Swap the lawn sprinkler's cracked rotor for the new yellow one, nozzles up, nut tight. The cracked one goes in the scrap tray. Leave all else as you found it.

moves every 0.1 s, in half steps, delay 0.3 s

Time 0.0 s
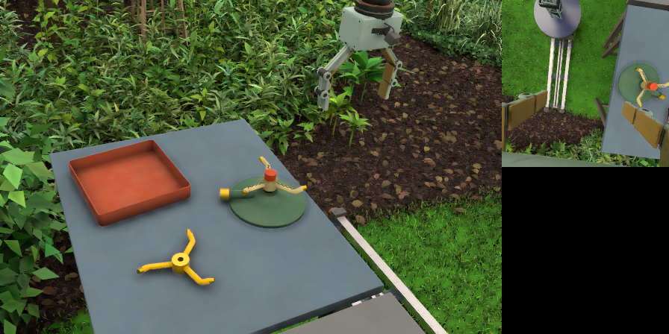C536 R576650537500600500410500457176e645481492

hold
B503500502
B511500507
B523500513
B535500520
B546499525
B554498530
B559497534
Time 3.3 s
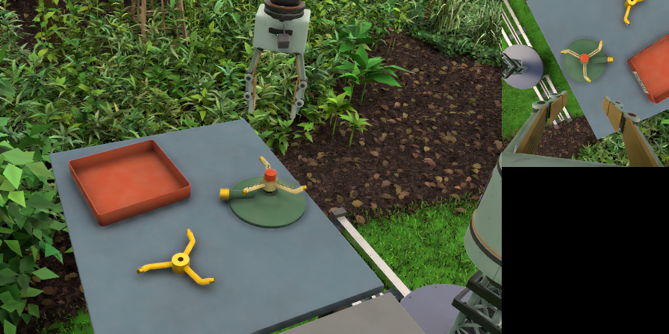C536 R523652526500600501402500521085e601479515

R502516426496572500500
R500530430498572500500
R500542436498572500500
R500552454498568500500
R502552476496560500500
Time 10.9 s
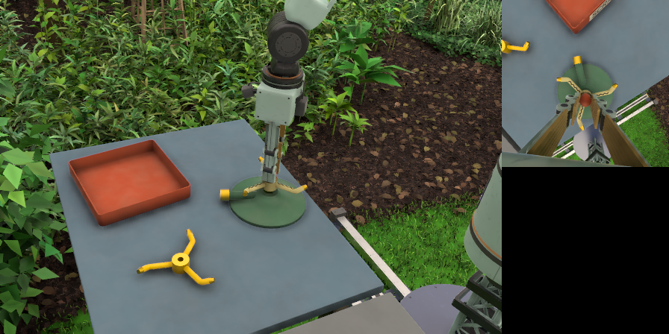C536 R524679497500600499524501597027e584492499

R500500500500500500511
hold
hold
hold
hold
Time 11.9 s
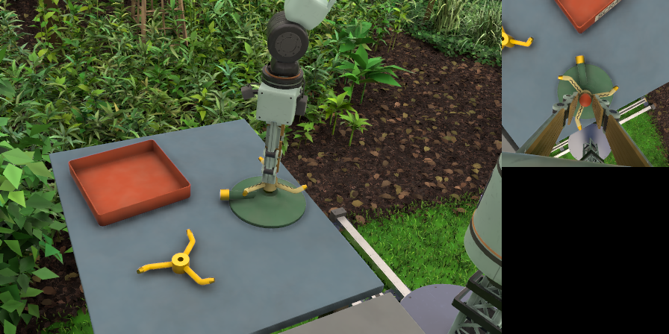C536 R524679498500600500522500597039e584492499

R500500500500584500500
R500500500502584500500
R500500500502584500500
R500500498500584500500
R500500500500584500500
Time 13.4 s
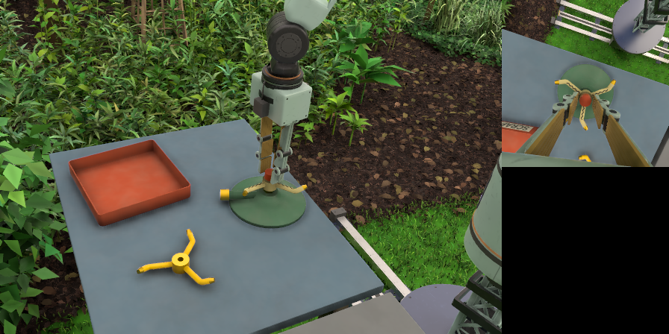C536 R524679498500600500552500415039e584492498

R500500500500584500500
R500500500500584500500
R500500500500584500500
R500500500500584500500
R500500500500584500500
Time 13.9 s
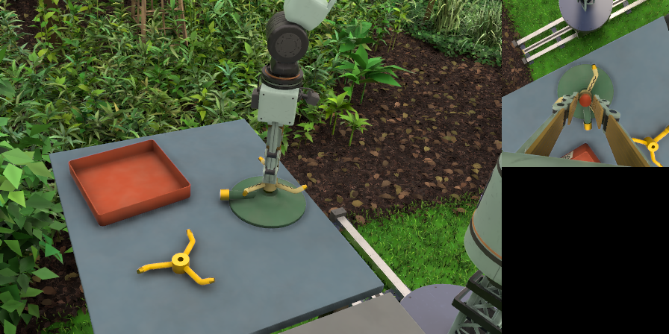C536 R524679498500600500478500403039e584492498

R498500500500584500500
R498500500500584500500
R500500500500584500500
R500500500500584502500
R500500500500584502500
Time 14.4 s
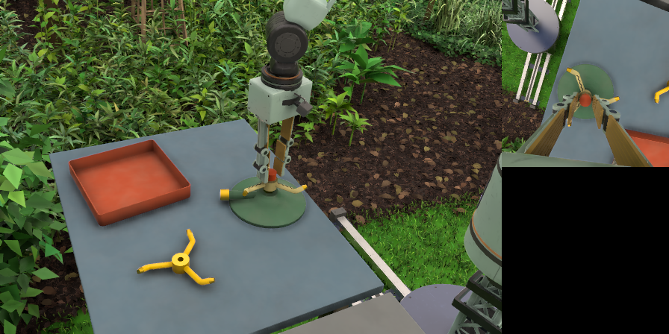C536 R524679498501600500420501440039e584493498

R500500500500584500500
R500500500500584500500
R500500500500574500461
R502498500500544500500
R500500500
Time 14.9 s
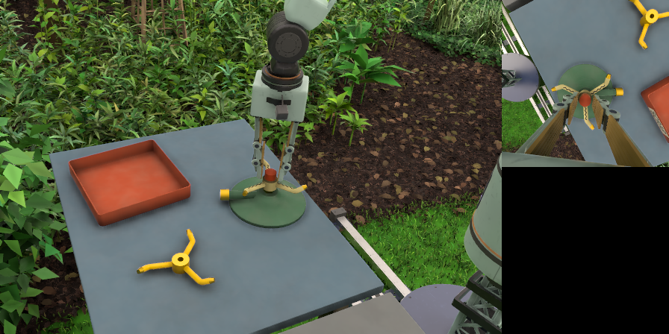C536 R524679498500600500402500520039e584492499

hold
hold
hold
R500500500500490500500
R500500500500458500500
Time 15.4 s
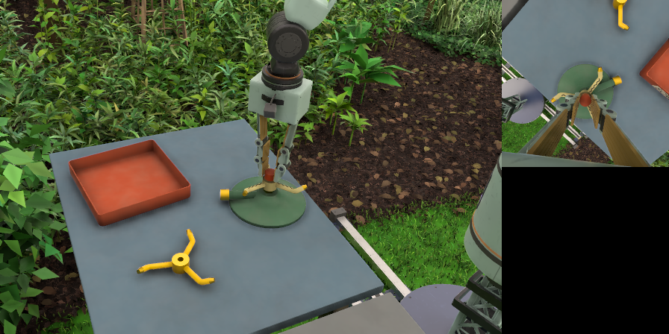C536 R524679498500600500411500545028e584492498

R500500500500430500500
R500500500500418500500
R500500500500416500500
R500500500500416500500
R500500500500416500500
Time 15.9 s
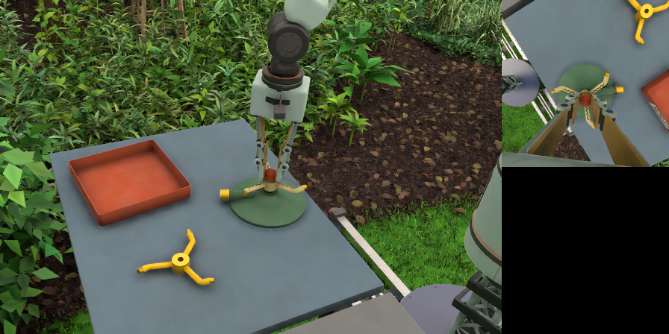C536 R524679498500600500402500520028e584492498

R500500500500416500500
R500500500500416500500
R500500500500416500500
R500500500500416500500
R500500500500416500500
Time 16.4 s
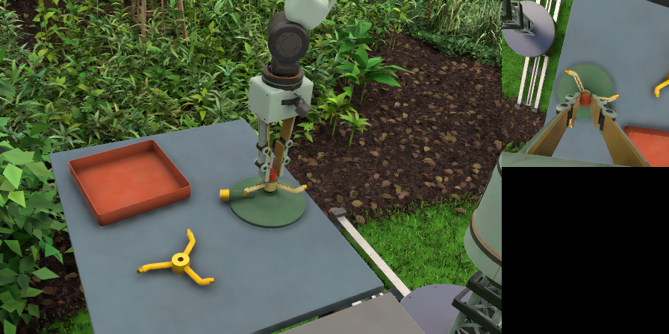C536 R524679498500600500420500439028e584492499

R500500500500416500500
R500500500500416500500
R500500500500414500500
R500500500500416500500
R500500500502416500500
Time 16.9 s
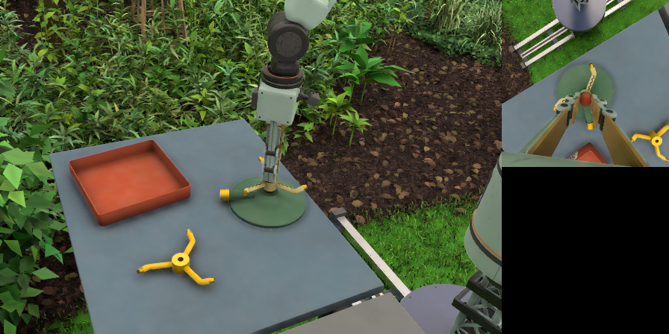C536 R524679498500600500485500401028e584492499

R500500500500416500500
R500500500502416500500
R500500500500416500500
R500498500500416500500
R500498500502414500500
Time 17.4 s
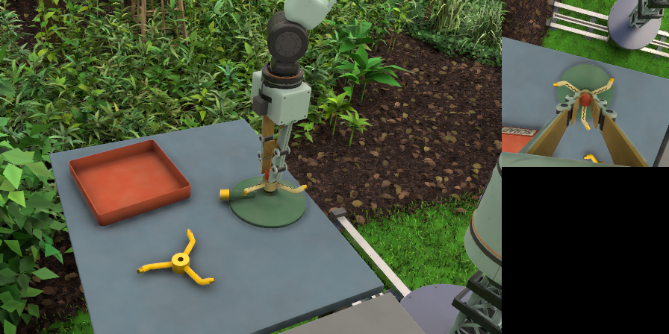C536 R524679498500600500552500415028e584492499

R500496500500414500500
R500496500500416500500
R500494500502416502500
R498494500500416502500
R498492500500416500500
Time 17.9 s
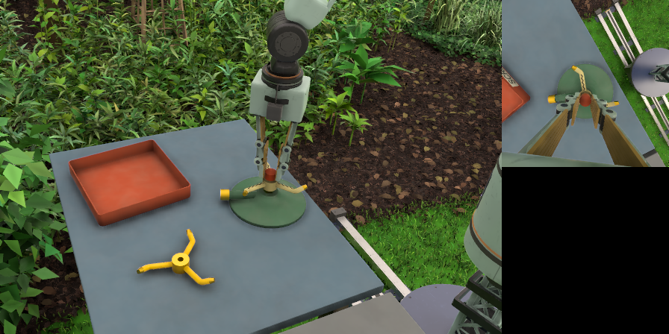C536 R524679498500600500597500476028e584492499

R498492500500426500500
R500492500500458502500
R500492500500486502500
hold
hold
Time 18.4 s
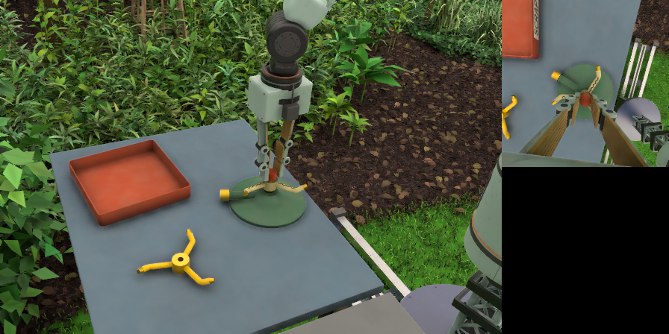C536 R524678498501600500586499552028e584492499

hold
R500492500500500502511
hold
hold
hold
R502504500500510498500
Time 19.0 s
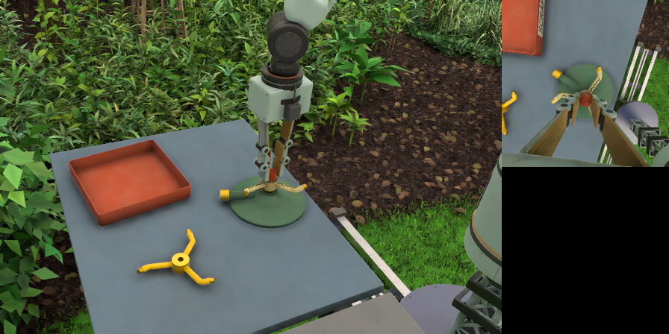C536 R524678498500600500585500553028e584492498

R502502500500542498500
R500502500500570500500
R500500500500582500500
R500500500500584500500
R500500500500586500500
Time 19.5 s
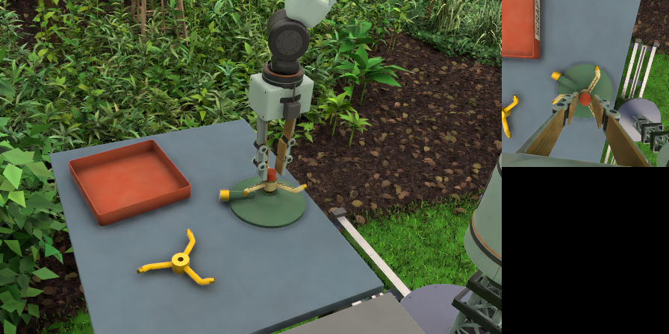C536 R524677498500600500591500542039e585492498

R500500500500586500500
R500502500500584500500
R500502500500584500500
R500500500500584500500
R500500500500584500500
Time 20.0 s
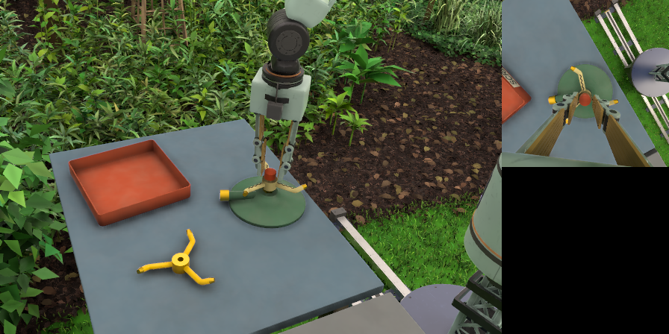C536 R524678498500600500594500467039e585492498

R500500500500584500500
R500502500500584500500
R500500500500584500500
R500500500500584500500
R500500500500584500500
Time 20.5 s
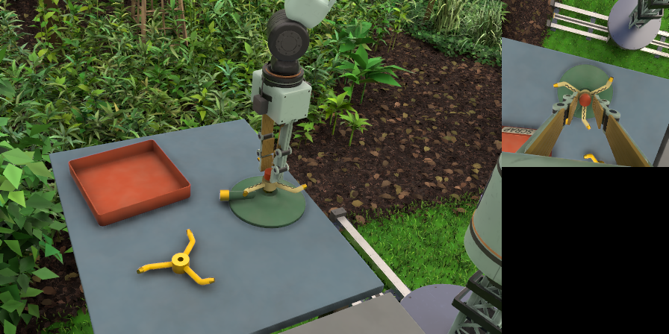C536 R524678498500600500545500411039e585492498

R500500500500584500500
R498502500500584500500
R500502500500584500500
R500500500500584500500
R500500500500584500500
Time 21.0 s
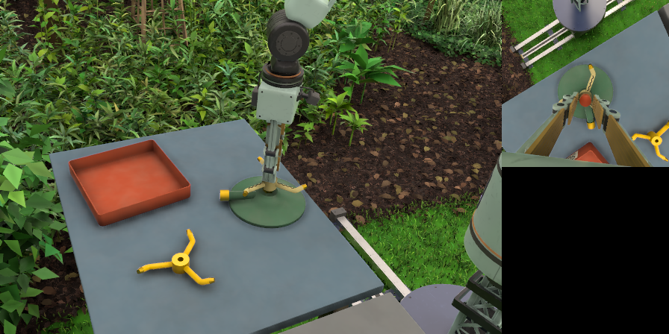C536 R524678498500600500477500403039e584492499

R500500500500584500500
R500502500500584500500
R500500500500584500500
R500500500500584500500
R500500500500584500500
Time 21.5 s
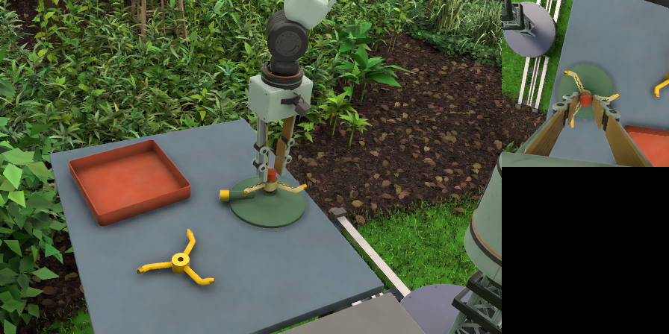C536 R524678498500600500412500453039e584492499

R500500500500584500500
R500502500500584500500
R500502500500584500500
R500500500500584500500
R500500500500584500500
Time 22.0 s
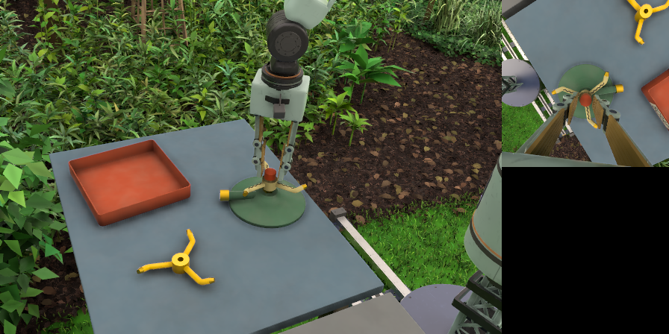C536 R524678498500600500404500528039e584492499

R500500500500582502500
R500502500500580500461
R500500500500556500500
R500500500500524500500
hold
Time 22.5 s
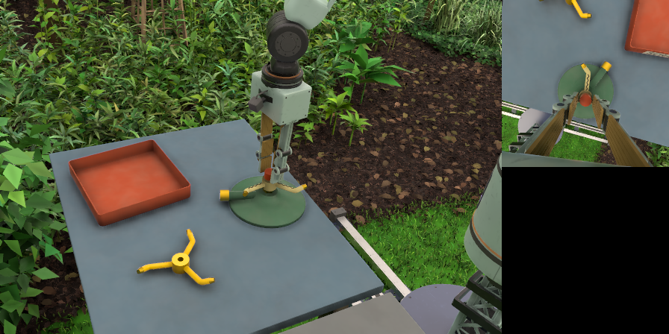C536 R524679498500600500450500587039e584492499

hold
hold
R500500500500498500500
R500500500500472500500
R500500500500440500500
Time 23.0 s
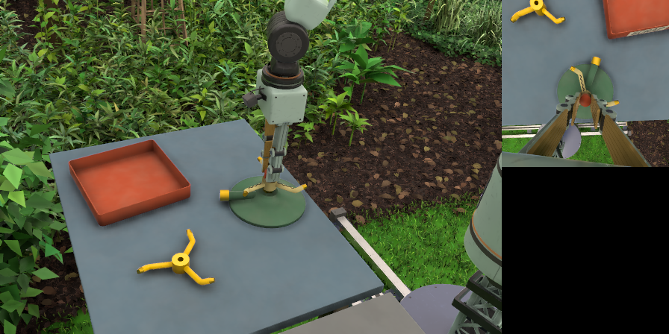C536 R524679498500600500474500596027e584492499

R500500500500420500500
R500500500500416500500
R500500500500416500500
R500500500500416500500
R500500498500416500500
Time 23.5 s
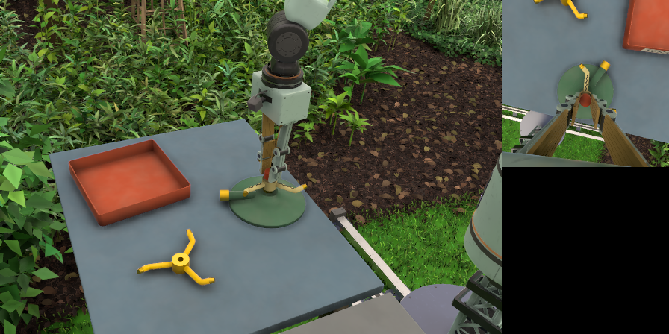C536 R524679498500600500447500585027e584492499

R502500500500416500500
R502500500500416500500
R502500500500416500500
R502500500500416500500
R502500498500416500500
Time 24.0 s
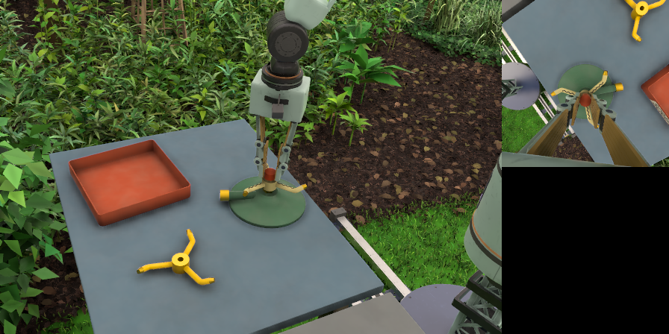C536 R524679498500600500401500517027e584492499

R502500500500416500500
R502500500500416500500
R502500500500416500500
R502500500500416500500
R502500500500414500500
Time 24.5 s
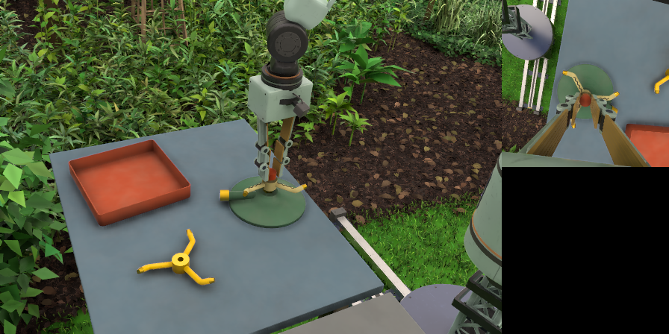C536 R524679498500600500418500443027e584492499

R502500500500416500500
R502500500500416500500
R502498500500416500500
R502498500500416500500
R502496500500416500500
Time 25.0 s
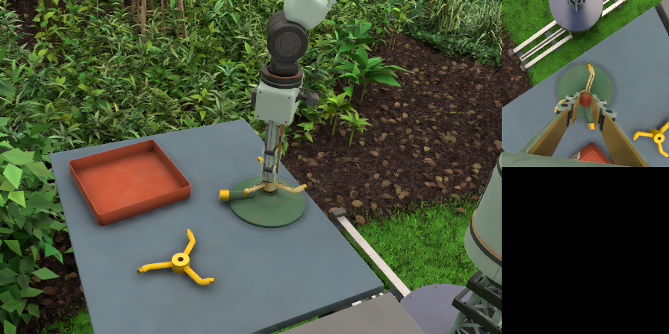C536 R524679498500600500481500402027e584492499

R502496500500416500500
R500494500500416500500
R500494500500416500500
R498492500500416502500
R498492498500418500500
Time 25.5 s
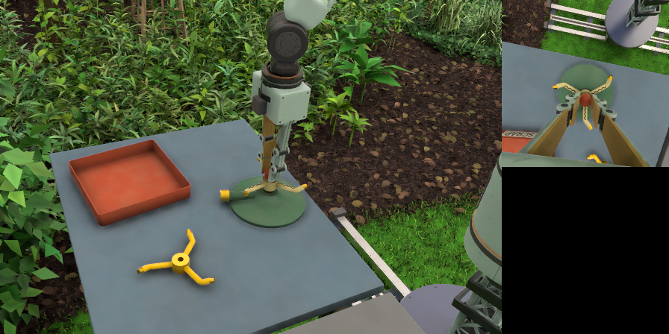C536 R524679498500600500555500416027e584492498

R498490500500444500500
R500492500500476502500
R500492500
hold
hold
